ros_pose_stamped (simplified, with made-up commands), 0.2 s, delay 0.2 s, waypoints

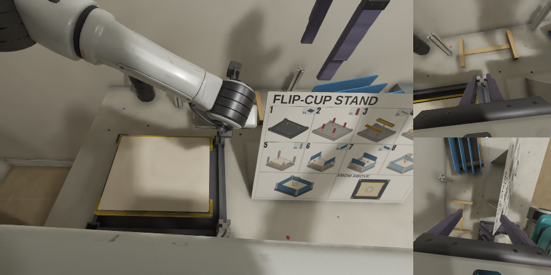R 499 -200 1118, 0 0 -100, -100 0 0, 115. L 476 -21 904, 52 1 -85, 2 -100 0, 27. Base. Head 3 56. Camera 141 4 1331, 56 3 -83, 5 -100 0
right_pose: {position: {x: 0.4994, y: -0.1997, z: 1.1176}, orientation: {x: 0.708, y: -0.706, z: 0.000, w: 0.001}}
right_gripper: {position: 0.1148}
left_pose: {position: {x: 0.4758, y: -0.0206, z: 0.9042}, orientation: {x: -0.963, y: -0.011, z: -0.271, w: 0.002}}
left_gripper: {position: 0.0271}
base: {forward: 0.0000, left: 0.0000, turn_left: 0.000}
head: {pan: 0.052, tilt: 0.979}

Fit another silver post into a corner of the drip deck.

right_pose: {position: {x: 0.5014, y: -0.2016, z: 1.1156}, orientation: {x: 0.708, y: -0.706, z: 0.000, w: 0.001}}
right_gripper: {position: 0.0748}
left_pose: {position: {x: 0.4757, y: -0.0205, z: 0.9061}, orientation: {x: -0.962, y: -0.011, z: -0.274, w: 0.005}}
left_gripper: {position: 0.0496}
base: {forward: -0.0003, left: 0.0000, turn_left: 0.000}
head: {pan: 0.051, tilt: 0.978}
